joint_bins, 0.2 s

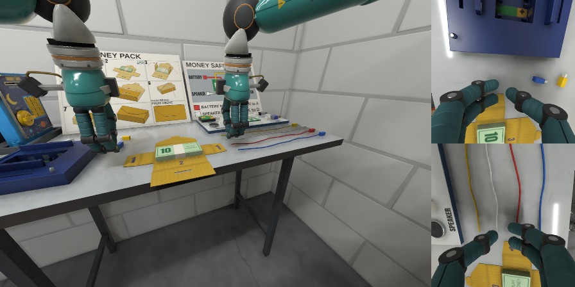R joints 106 70 -87 109 -98 73 67, 524 -210 40, 18 -4 -98, -98 3 -18, 14, tips 0 -16 146, 12 15 146, -12 15 146. L joints 91 43 -59 99 -112 96 69, 533 76 43, 18 2 -98, 98 -5 17, 9, tips 0 12 143, 12 -14 145, -12 -14 145. Torso joints 408. Base. Camera 185 -33 170, 85 -33 -41, -36 -93 0

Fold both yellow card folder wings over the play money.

128 128 128 128 128 128 128 29 128 128 128 128 128 128 128 128 128 128 128 128 128 128 128 127 18 128 134 132 128 124 131 128 124 131 128 128 128 128
